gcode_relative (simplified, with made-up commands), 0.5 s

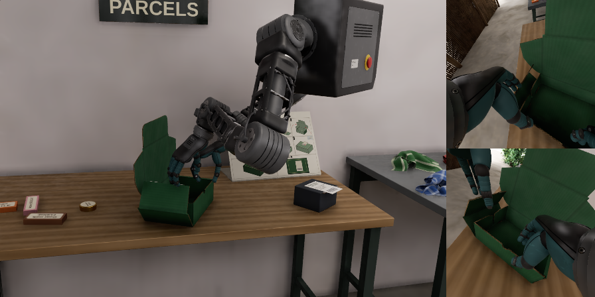R 355 159 114, -13 21 -97, 79 61 2, 39, tips 16 19 124, 21 74 125, 6 73 126, -12 75 122. L 327 299 170, 19 -26 -95, -25 -95 21, 78, tips 15 -1 124, 21 -93 125, 4 -93 125, -12 -94 122. Base. Camera -553 1281 597, 58 -78 -25, -80 -60 3

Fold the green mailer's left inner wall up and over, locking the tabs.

T1 G91 G1 X0.6 Y0.0 Z3.7 A0.0 B0.0 C0.0 S40.9
T1 M100 (middle) -1.6 1.6 -0.9
T1 M100 (ring) -1.0 1.0 0.3
T2 G91 G1 X-0.3 Y0.3 Z0.9 A0.2 B0.2 C0.0 S77.8
T2 M100 (thumb) 0.0 1.0 0.0
T2 M100 (index) 0.1 -1.8 0.3
